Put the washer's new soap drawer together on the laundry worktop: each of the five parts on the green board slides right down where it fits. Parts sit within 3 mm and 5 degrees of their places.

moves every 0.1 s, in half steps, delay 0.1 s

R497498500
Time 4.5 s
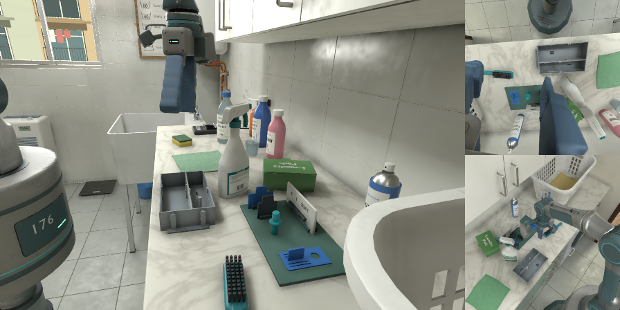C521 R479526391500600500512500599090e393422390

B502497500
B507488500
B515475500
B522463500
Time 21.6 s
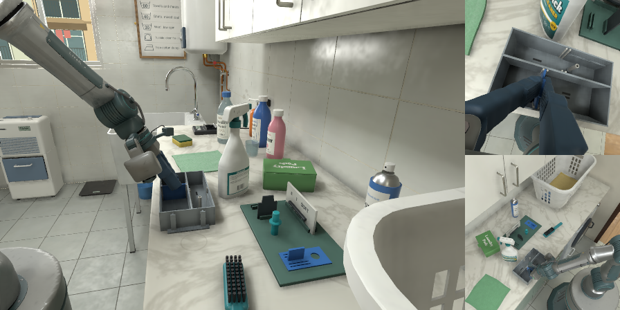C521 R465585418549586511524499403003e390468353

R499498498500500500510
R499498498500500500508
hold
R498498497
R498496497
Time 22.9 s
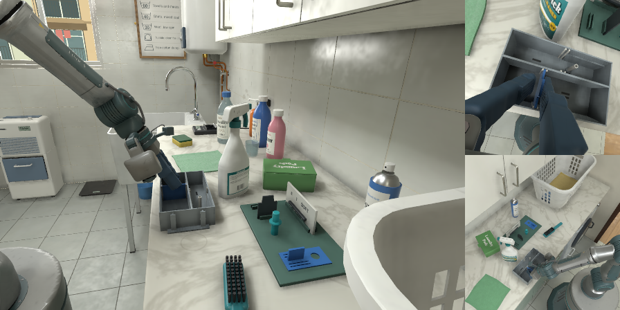C521 R465584417549586511523499403014e389467353

R499436496
R502420496
R512414493
R545434483500500497500
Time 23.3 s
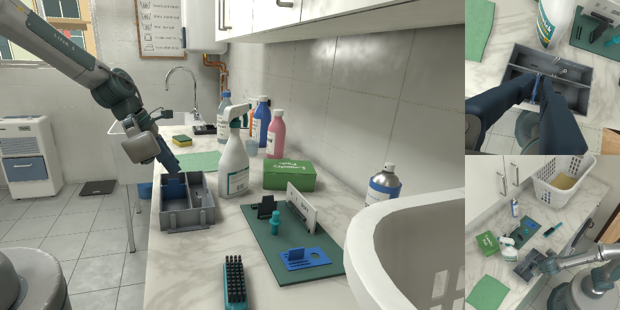C521 R465573417549586511524499403014e384467346

R578466469
R601494461499500496500
R607504459501500494500
R608508456499500493500
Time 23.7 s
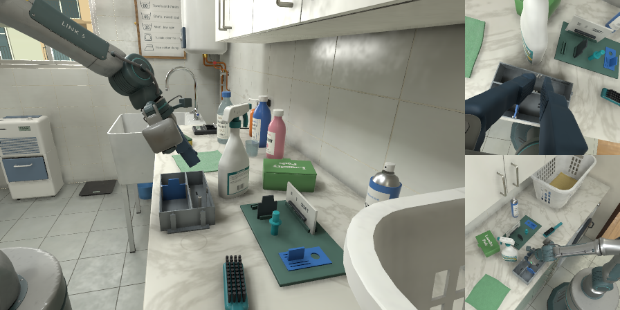C521 R482565411551585512524499403014e385467346

R608510456499500493500
R606510457501502492500
R606510457
R606508457501500494500
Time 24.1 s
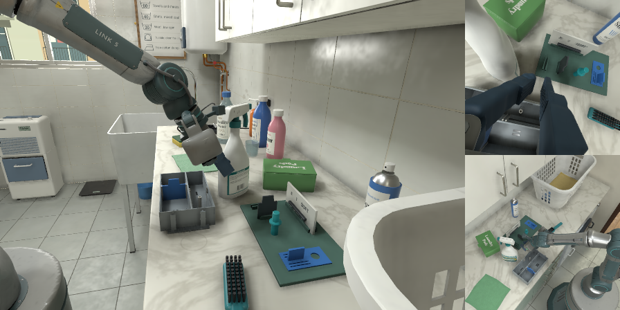C521 R504567403554583512524499403014e396468351

R603508460499500493500
R587510465499500493500
R565512472501500494500
R538514483
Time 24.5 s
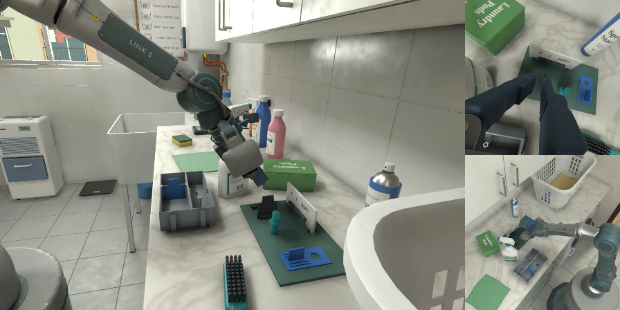C521 R524570396556582513524498403014e409471354

R514516492
R500512497
hold
hold
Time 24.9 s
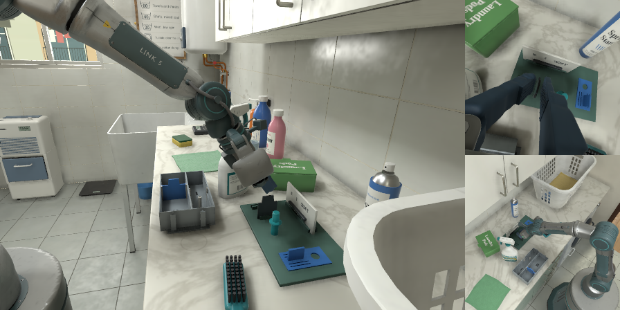C521 R528573394557581513524498403014e414473355

hold
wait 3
R500502500
R504510499
R504522499
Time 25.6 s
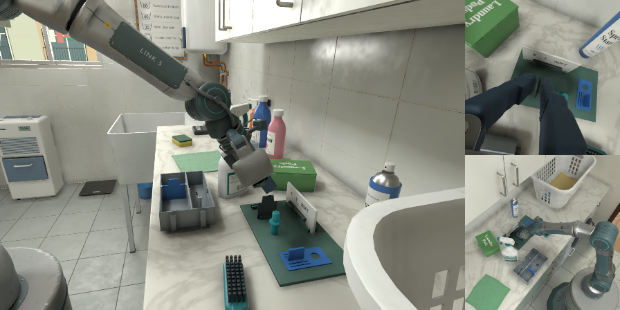C521 R528573394557581513524498403014e414473355

R504532499
R503536500
R500534500
R497526500
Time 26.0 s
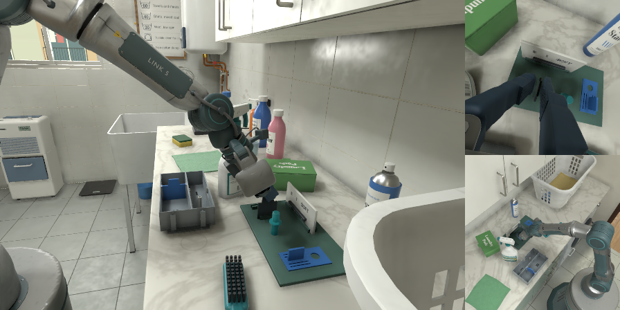C521 R529580395557581513524498403014e418475356

R496516501
hold
R497500500
hold
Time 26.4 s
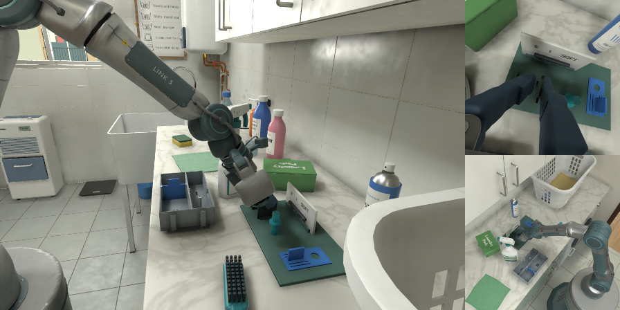C521 R529584395557581513524498403014e420476357

hold
R499498498500498500486
hold
hold
hold
